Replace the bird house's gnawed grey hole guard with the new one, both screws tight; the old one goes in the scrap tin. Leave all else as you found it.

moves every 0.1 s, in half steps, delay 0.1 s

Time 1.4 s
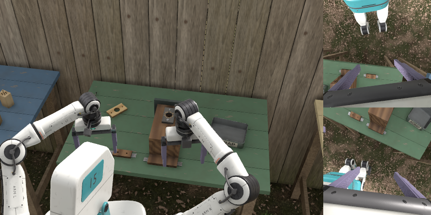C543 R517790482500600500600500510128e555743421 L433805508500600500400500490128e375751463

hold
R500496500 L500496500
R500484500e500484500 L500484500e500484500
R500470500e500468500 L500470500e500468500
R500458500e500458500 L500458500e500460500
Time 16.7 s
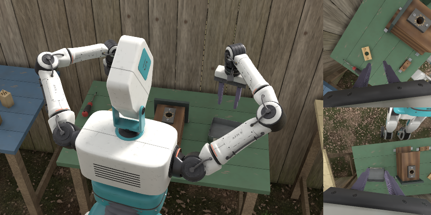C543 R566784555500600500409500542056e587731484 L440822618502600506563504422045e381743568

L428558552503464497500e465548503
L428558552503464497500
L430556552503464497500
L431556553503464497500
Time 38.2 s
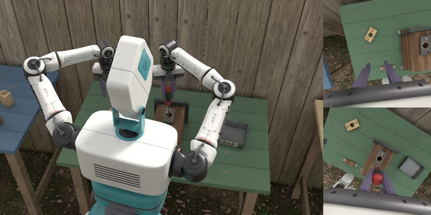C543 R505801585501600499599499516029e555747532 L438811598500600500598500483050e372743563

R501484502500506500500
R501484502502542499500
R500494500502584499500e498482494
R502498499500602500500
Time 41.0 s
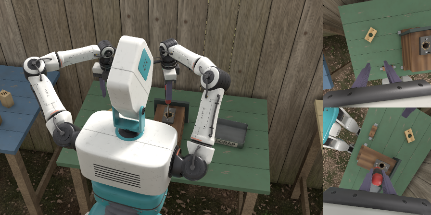C543 R505801585500600499491501600029e544724522 L438811598500600500598500483050e372743563

R500506500500414500500e515514508
R500506500498398501500
R502506499498394501500
R502506499498392501500
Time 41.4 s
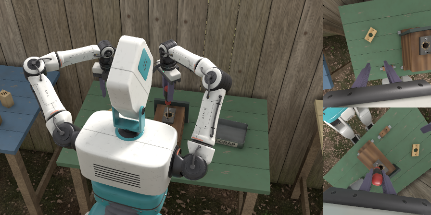C543 R505801585500600500436500577029e548727524 L438811598500600500598500483050e372743563

R502506499498394501500
R502506499498394501500
R502506499500392500500e513518507
R502506499500394500500
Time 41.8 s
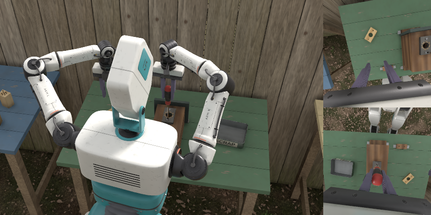C543 R505801585500600499400500507029e551732526 L438811598500600500598500483050e372743563

R503506501500394500500
R503506501499392498500
R503506501500394500500
R504506501500394500500
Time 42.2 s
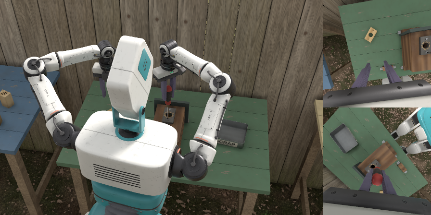C543 R504801585500600499426499433029e553737528 L438811598500600500598500483050e372743563

R503506501500394500500e506516506
R503506501499394498500
R503506501499392498500
R503506501500392500500
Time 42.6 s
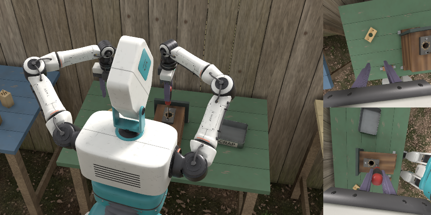C543 R504801585500600499496499400029e554740530 L438811598500600500598500483050e372743563

R503506503500394500500
R503506503500394500500
R503506503500394500500e505512503
R503506501500394500500
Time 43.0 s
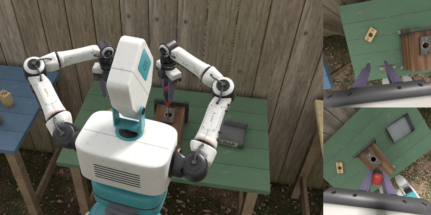C543 R505801585500600499569499428029e555744531 L438811598500600500598500483050e372743563

R503506501502394499500
R501506502500394500500
R501506504500400500500
R501506502500436500500
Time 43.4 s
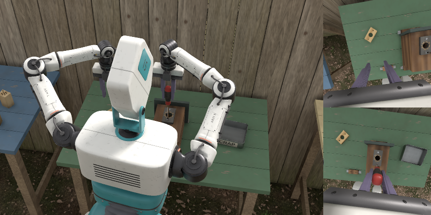C543 R505801585501600499599499489029e555746532 L438811598500600500598500483050e372743563

hold
hold
hold
R503494501
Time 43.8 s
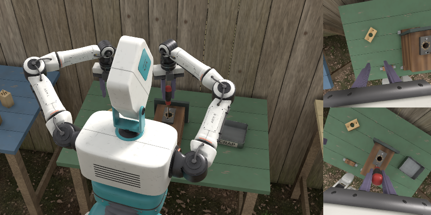C543 R505801585501600499599499516029e555747532 L438811598500600500598500483050e372743563

R503484501501506502500
R501484502502544499500
R500492500502584499500e496480495
R500498500500600500500e498480492
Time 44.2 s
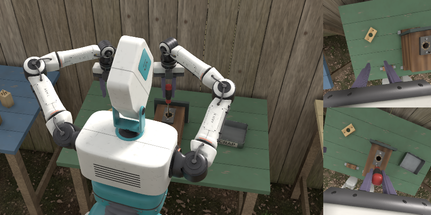C543 R505799585501600500599499483029e555745531 L438811598500600500598500483050e372743563

R500500500500604500500
R500500500500604500500
R500498500502604499500
R500498500502604499500
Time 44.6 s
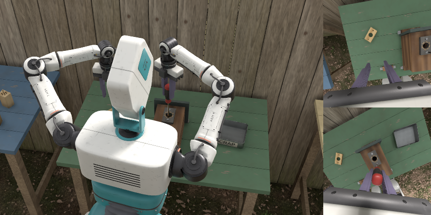C543 R505799585501600499557499418029e554742530 L438811598500600500598500483050e372743563

R500500500501604502500e498482492
R500500500501604502500
R500500500500604500500
R499500498500604500500
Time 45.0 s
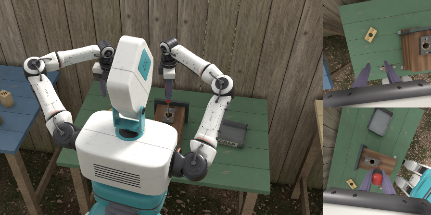C543 R505799585500600499491499400029e554739529 L438811598500600500598500483050e372743563

R500500500502604499500
R500498500502604499500e491476490
R500498500500604500500
R500498500500604500500
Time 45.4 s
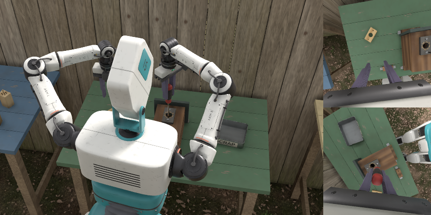C543 R505799585500600499422500437029e553735527 L438811598500600500598500483050e372743563

R498500501500604500500
R500500500500604500500
R500500500502604499500e486476490
R500500500501604497500
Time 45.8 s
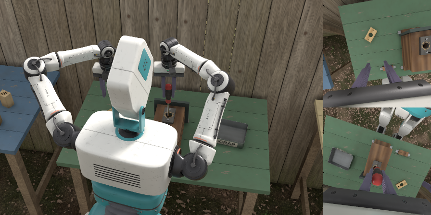C543 R505799585500600500402500522029e550730525 L438811598500600500598500483050e372743563

R500498500500606500500
R500498500500606500500
R500500500500604500500
R500500500500604500500e477474488
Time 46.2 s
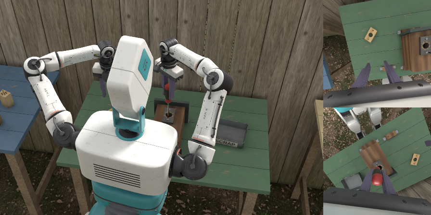C543 R505799585500600500448500585029e546726523 L438811598500600500598500483050e372743563

R500502500500596500500
R500510500499560498500
R499520498500512500500
R500516500500458500500
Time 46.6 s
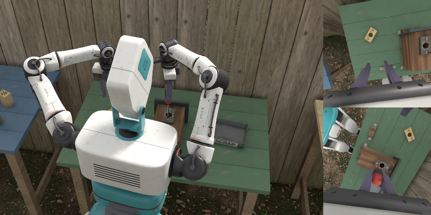C543 R505800585500600499491501600029e543723522 L438811598500600500598500483050e372743563

R500506500500416500500
R500506500500398500500
R502506499498394501500
R503506501498394501500
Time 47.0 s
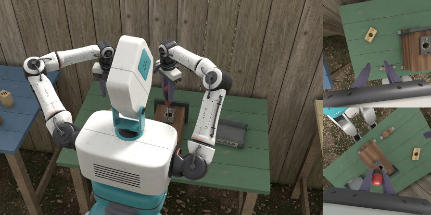C543 R505801585500600500428501570029e547727524 L438811598500600500598500483050e372743563

R502506499498394501500
R502506499500394500500e515520508
R502506499500392500500
R503506501498392501500
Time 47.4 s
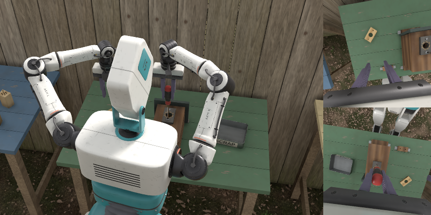C543 R505801585500600500400500497029e551732526 L438811598500600500598500483050e372743563

R503506501498394501500
R503506501500394500500
R502506499500394500500e508516506
R503506501500394500500
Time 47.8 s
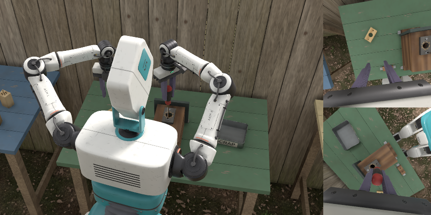C543 R505801585500600499432499426029e553736528 L438811598500600500598500483050e372743563

R503506501500392500500
R503506501500392500500
R503506501500394500500
R503506501500394500500
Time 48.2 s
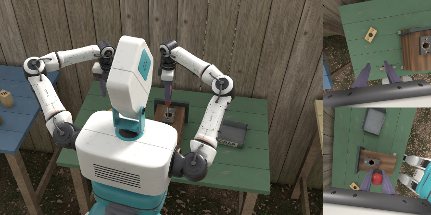C543 R505801585500600499506499400029e554741529 L438811598500600500598500483050e372743563

R503506501500394500500e506514505
R503506501500394500500
R503506501500394500500
R501506502500394500500
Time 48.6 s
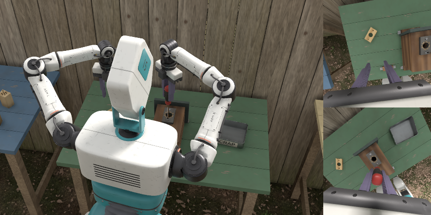C543 R505801585500600499576499435029e555744531 L438811598500600500598500483050e372743563

R501506504500394500500
R501506502500392500500
R501506502500400500500e503512503
R503506501500438500500
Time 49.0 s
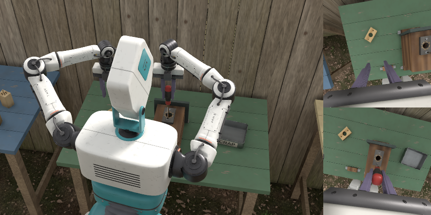C543 R505801585501600499600499498029e555746532 L438811598500600500598500483050e372743563

hold
hold
R501506502502498499500
hold
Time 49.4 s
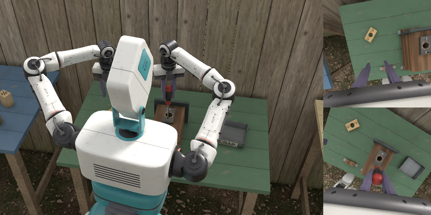C543 R505801585500600499599500516029e556747532 L438811598500600500598500483050e372743563

hold
R501494502
R501484502500506500500
R501484502500544500500
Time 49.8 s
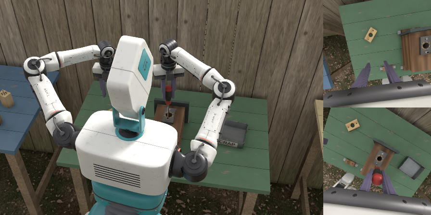C543 R505800585501600499599500516029e555747532 L438811598500600500598500483050e372743563

R500492500502584499500
R502498499502600499500
R502500499500604500500e498482492
R500500500500604500500
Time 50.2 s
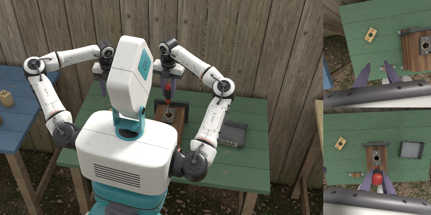C543 R505799585501600499584499446029e555743531 L438811598500600500598500483050e372743563

R500498500500604500500
R500500500500604500500
R500498500502604499500
R500500500502604499500e497480490
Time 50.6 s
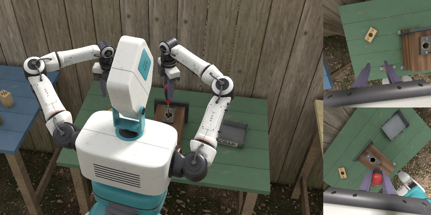C543 R505798585501600499521499402029e554740530 L438811598500600500598500483050e372743563

R500500500503604501500
R500500500500604500500
R500498500500604500500
R500498500500604500500
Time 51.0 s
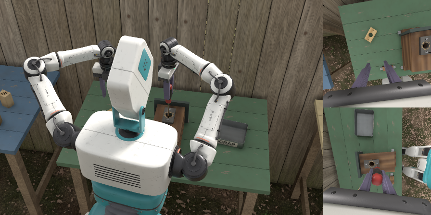C543 R505799585500600499453499412029e553737528 L438811598500600500598500483050e372743563

R500500500502604499500e491476490
R498500501502604499500
R498500501500604500500
R500500500500604500500
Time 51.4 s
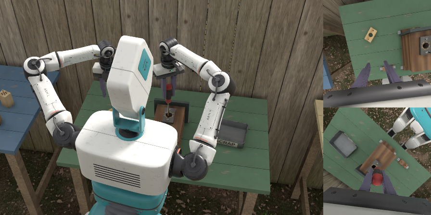C543 R505798585500600499404500472029e551733526 L438811598500600500598500483050e372743563

R502498499502604499500
R501498497502604499500e486474488
R500500500500606500500
R500500500500606500500
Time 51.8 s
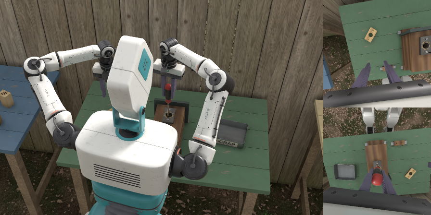C543 R505798585500600500419500558029e548727524 L438811598500600500598500483050e372743563

R500500500500604500500
R500498500500604500500
R500502500500596500500e475478489
R500512500499560498500
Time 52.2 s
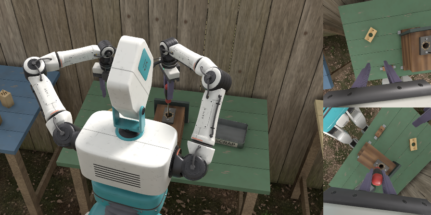C543 R505798585500600500475500597029e545724522 L438811598500600500598500483050e372743563

R500520500499514498500
R500516500500458500500
R500506500501416502500
R500506500500398500500
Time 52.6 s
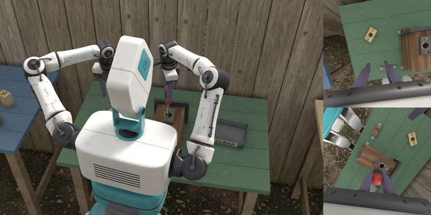C543 R505801585500600500461500592029e545724522 L438811598500600500598500483050e372743563

R500506500498394501500
R503506501498392501500
R502506499499392503500
R502506499498394501500e518522509
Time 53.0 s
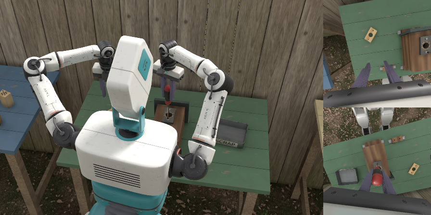C543 R505801585500600500407500536029e549730525 L438811598500600500598500483050e372743563

R500506500500394500500
R502506499498392501500
R503506501498392501500
R502506499498394501500e509518508
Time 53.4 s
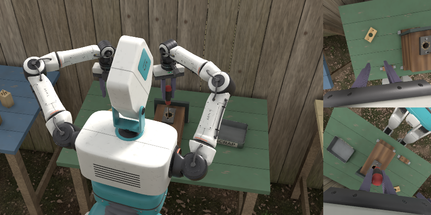C543 R505801585500600499409500458029e552734527 L438811598500600500598500483050e372743563

R502506499500394500500
R502506499500394500500
R503506501499394498500
R503506501499394498500
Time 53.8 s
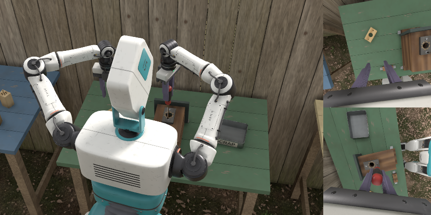C543 R505801585500600499457499410029e553737528 L438811598500600500598500483050e372743563

R504506501500392500500
R504506501500392500500e506516506
R503506503500394500500
R503506501499394498500
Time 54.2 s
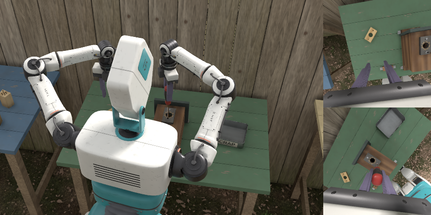C543 R505801585500600499536499407029e555741530 L438811598500600500598500483050e372743563

R503506501499394498500
R503506501500394500500
R503506501500394500500
R503506503500394500500e503512503
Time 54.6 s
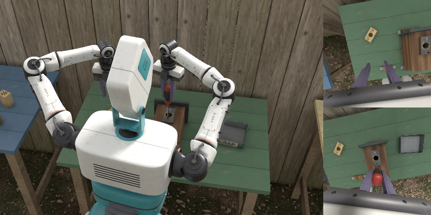C543 R505801585500600499595500469029e555746532 L438811598500600500598500483050e372743563

R503506503500400500500
R501506502502438499500
R501506502502478499500
hold
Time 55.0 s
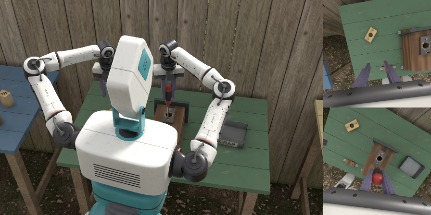C543 R505801585500600499599500516029e555747532 L438811598500600500598500483050e372743563

hold
R501494502502498499500
R501484502502506499500
R501484502502544499500
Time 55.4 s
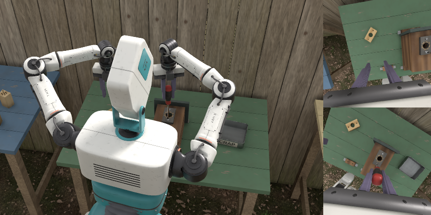C543 R505799585501600499599500514029e555746532 L438811598500600500598500483050e372743563

R502492499500584500500
R502498499500600500500
R500500500500604500500e498482492
R500500500500604500500
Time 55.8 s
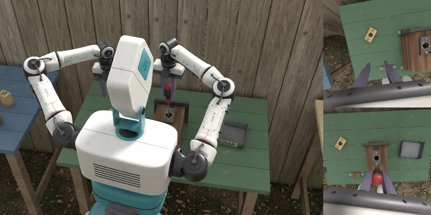C543 R505798585501600499589499455029e555744531 L438811598500600500598500483050e372743563

R500498500502604499500
R500500500502604499500
R500498500500604500500
R500500500500604500500e495480491
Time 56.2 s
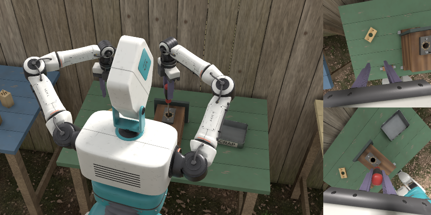C543 R505798585501600499521499402029e554740530 L438811598500600500598500483050e372743563

R500500500502604499500
R500498500502604499500
R498500501501604502500
R500500500500604500500
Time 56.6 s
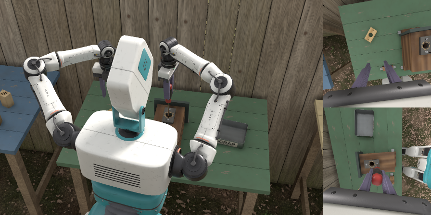C543 R505798585500600499444499417029e553736528 L438811598500600500598500483050e372743563

R500500500502604499500e491476490
R500498500502604499500
R500498500500604500500
R500500500500604500500
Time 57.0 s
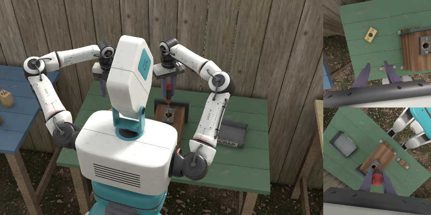C543 R505798585500600499402500482029e551732526 L438811598500600500598500483050e372743563

R500500500500604500500
R500500500500604500500e484476488
R500498500502604499500
R500498500501604497500
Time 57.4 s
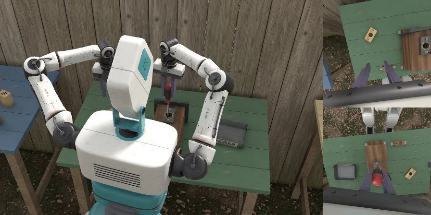C543 R505798585500600500413500550029e549728524 L438811598500600500598500483050e372743563

R500500500500604500500
R500500500500606500500
R500502500500598500500
R500510500500560500500
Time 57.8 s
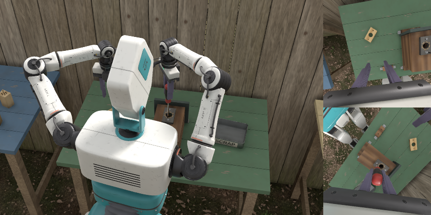C543 R505799585500600500483500599029e544723522 L438811598500600500598500483050e372743563

R500520500500512500500
R500516500500456500500e506508505
R500508500500412500500
R500506500500394500500
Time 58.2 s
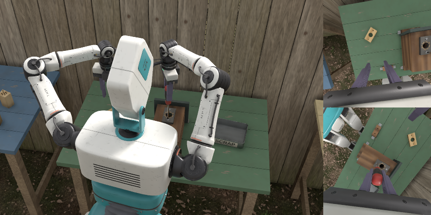C543 R505801585500600500459500591029e545724522 L438811598500600500598500483050e372743563

R502506499498390501500
R503506501498388501500
R502506499498388501500
R502506499500388500500
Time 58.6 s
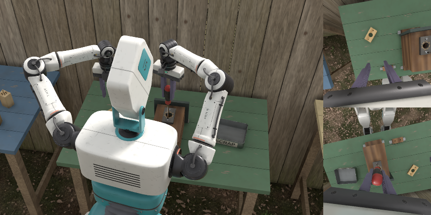C543 R505801585500600499409500541029e548728524 L438811598500600500598500483050e372743563

R502506499500388500500e513520508
R503506501498388501500
R503506501498388501500
R502506499500390500500
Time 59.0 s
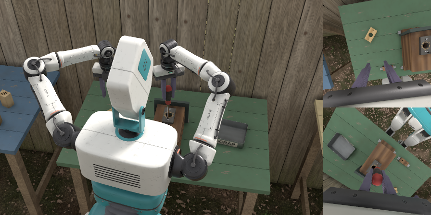C543 R505801585500600499413500450029e552735527 L438811598500600500598500483050e372743563

R502506499500390500500
R503506501500388500500e507518508
R503506501497388499500
R503506501499388498500
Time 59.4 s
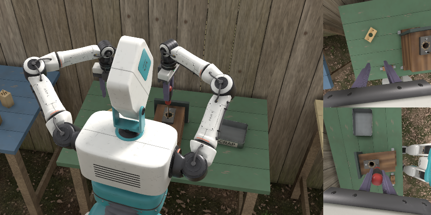C543 R505801585500600499479499402029e554739529 L438811598500600500598500483050e372743563

R503506501500396500500
R503506501500436500500
R503506501500476500500
hold
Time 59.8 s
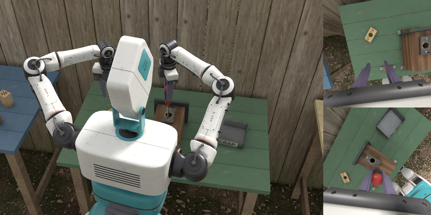C543 R505801585500600499527499404029e554741530 L438811598500600500598500483050e372743563

hold
R503494501
R502482508
R506480534
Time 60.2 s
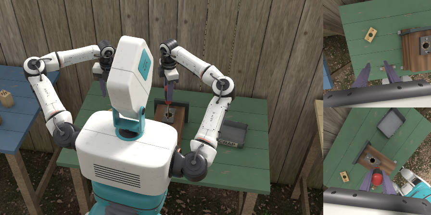C543 R505799586500600499528499404029e554741530 L438811598500600500598500483050e372743563

R510490564
R512498578
R511498574502508499500
R508498544504544499500
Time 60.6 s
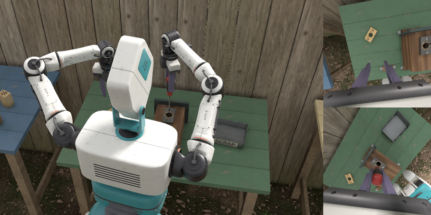C543 R507798599500600498528499404029e545743534 L438811598500600500598500483050e372743563

R505498515504582499500
R503498501502598499500
R500498500500600500500e496486495
R498500501500600500500
